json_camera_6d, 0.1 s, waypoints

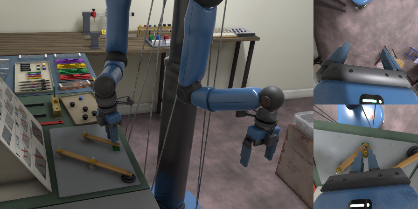R -167 124 1355, 7 84 54, 60 40 -69, 18. L 331 179 1178, -7 89 45, 90 -14 42, 94. Base. Camera 1604, 7 -89 -45
{"right": {"position": [-0.167, 0.124, 1.355], "rotation": [0.797, -0.371, 0.476, 0.600, 0.399, -0.693], "gripper": 0.018}, "left": {"position": [0.331, 0.179, 1.178], "rotation": [-0.438, -0.435, 0.786, 0.896, -0.140, 0.422], "gripper": 0.094}, "base": [0.000, 0.000, 0.000]}

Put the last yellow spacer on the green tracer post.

{"right": {"position": [-0.164, 0.124, 1.360], "rotation": [0.797, -0.371, 0.476, 0.600, 0.399, -0.693], "gripper": 0.012}, "left": {"position": [0.331, 0.179, 1.178], "rotation": [-0.438, -0.435, 0.787, 0.896, -0.140, 0.422], "gripper": 0.094}, "base": [0.000, 0.000, 0.000]}
